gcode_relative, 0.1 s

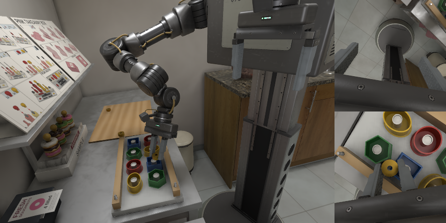R 429 -142 93, 43 15 -89, 34 -94 0, 27. L 321 138 396, 0 0 -100, 0 -100 0, 110. Base. Camera 681 302 506, -52 -73 -44, -79 61 -8

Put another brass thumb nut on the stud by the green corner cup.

T1 G91 G1 X2.9 Y22.6 Z-0.3 A-0.1 B0.0 C3.8 S22.5
